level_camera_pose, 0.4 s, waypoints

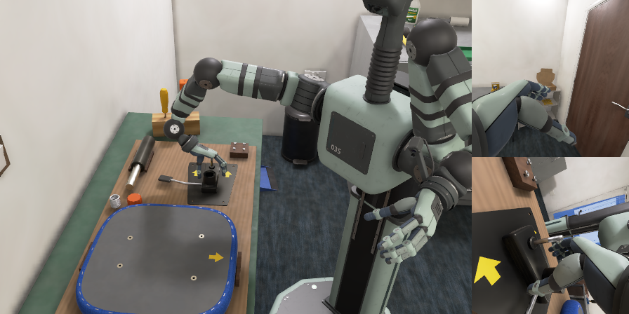R -69 937 1224, 16 93 -34, 99 -15 7, 71, tips 13 -3 105, 18 81 105, 3 81 105, -10 82 102. L 241 523 532, -88 47 -7, 5 23 97, 81, tips 13 10 103, 18 -89 104, 3 -89 105, -11 -90 102. Base. Camera 992, 1 58 82, 100 -2 0
R483734556516593466599485507071t500500500i500500500m500500500r500500500 L560631383412547493505523597081t500500500i500500500m500500500r500500500 B500500500

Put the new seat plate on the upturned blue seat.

R483739556516593466599485506065t500503500i500496500m500496500r500496500 L561631383412547493505523597081
